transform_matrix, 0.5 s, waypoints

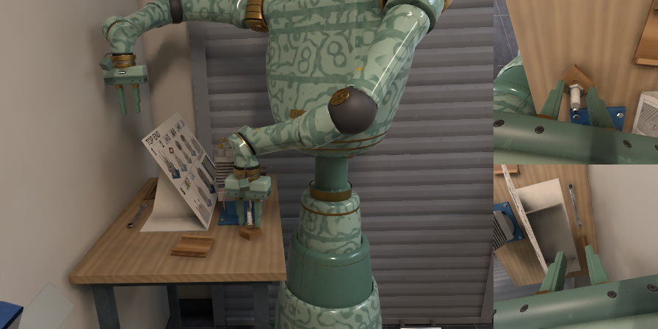R 420 -403 321, 0 0 -100, 74 -68 0, 30. L 295 -39 43, 0 0 -100, 51 -86 0, 34. Base. Camera 873 638 485, -62 -72 -31, -75 66 -4
right matrix: 0.676 0.737 -0.003 0.420 0.737 -0.676 0.000 -0.403 -0.002 -0.002 -1.000 0.321; gripper: 0.030
left matrix: 0.863 0.505 0.000 0.295 0.505 -0.863 0.001 -0.039 0.001 -0.001 -1.000 0.043; gripper: 0.034
base: 0.000 0.000 0.000

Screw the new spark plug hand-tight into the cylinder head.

left matrix: 0.863 0.505 0.002 0.294 0.505 -0.863 0.000 -0.039 0.001 0.001 -1.000 0.037; gripper: 0.016
